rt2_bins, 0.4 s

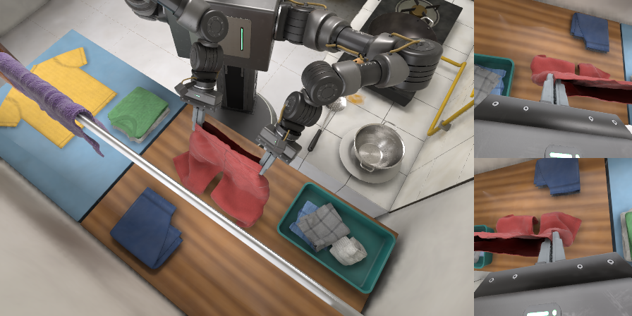R 465 10 990, 60 -7 -80, -22 -97 -8, 2. L 557 227 989, 56 -33 -76, -48 -88 3, 2. Base. Camera 841 224 1751, -37 -9 -93, -22 98 -1

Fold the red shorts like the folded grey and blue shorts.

0 100 141 92 138 147 132 255 99 140 92 133 142 123 255 128 128 128
